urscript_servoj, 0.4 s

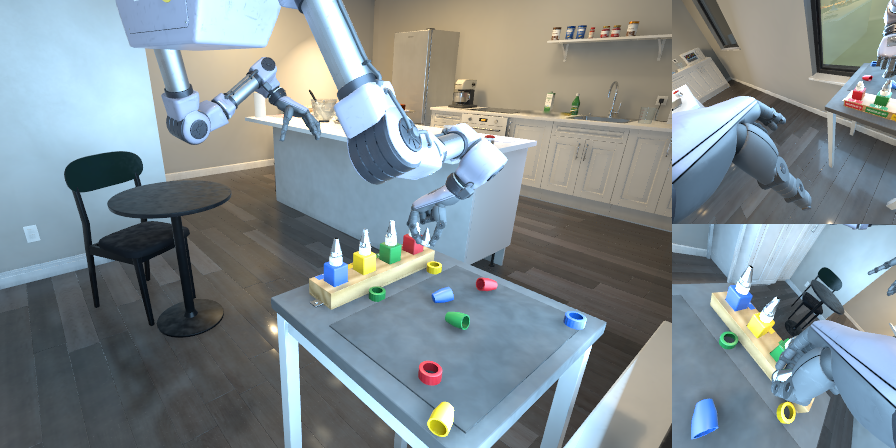R joints -6 31 96 68 -92 -94, 323 -348 976, 0 0 -100, -13 99 0, 16, tips 14 30 124, 22 60 125, 5 63 126, -12 42 56, -28 40 51. L joints 9 12 114 48 -95 -16, 460 194 1146, -18 -26 -95, -77 64 -3, 96, tips 15 12 123, 26 -105 124, 5 -106 125, -16 -106 122, -40 -102 103. Torso joints 713. Base. Camera -470 -720 1347, 72 59 -37, 63 -77 1
servoj([-0.1003, 0.5403, 1.6739, 1.1811, -1.6098, -1.6430]) # right
rq_move(212) # right
set_thumb([0.014, 0.030, 0.124]) # right
set_index([0.022, 0.060, 0.125]) # right
set_middle([0.005, 0.063, 0.126]) # right
set_ring([-0.012, 0.042, 0.056]) # right
set_little([-0.028, 0.040, 0.051]) # right
servoj([0.1647, 0.2087, 1.9937, 0.8446, -1.6560, -0.2852]) # left
rq_move(0) # left
set_thumb([0.015, 0.012, 0.123]) # left
set_index([0.026, -0.105, 0.124]) # left
set_middle([0.005, -0.106, 0.125]) # left
set_ring([-0.016, -0.106, 0.122]) # left
set_little([-0.040, -0.102, 0.103]) # left
set_torso([0.713])
set_base([0.000, 0.000, 0.0000])

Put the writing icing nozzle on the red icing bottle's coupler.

servoj([0.1064, 0.3382, 1.6333, 0.9978, -1.7674, -1.5625]) # right
rq_move(252) # right
set_thumb([0.015, 0.044, 0.120]) # right
set_index([0.022, 0.055, 0.123]) # right
set_middle([0.005, 0.053, 0.122]) # right
set_little([-0.027, 0.040, 0.051]) # right
servoj([0.1639, 0.2093, 1.9940, 0.8460, -1.6554, -0.2844]) # left
